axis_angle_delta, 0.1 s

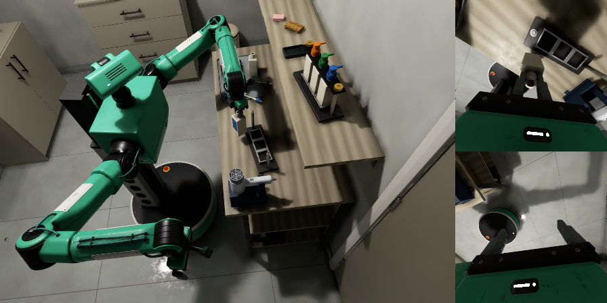R 403 -566 330, 0 0 -100, 0 -100 0, 110. L 491 141 204, 0 1 -100, 61 -79 -1, 24. Base. Camera 650 -773 1250, -15 55 -82, 99 11 -10

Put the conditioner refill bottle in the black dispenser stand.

right position: 0.0 0.0 0.0; rotation: -0.52 -0.86 0.05 0.1
left position: 3.7 -0.7 -0.1; rotation: -0.06 -0.01 -1.00 9.5; gripper: 1.8
base: 0.0 0.0 0.0
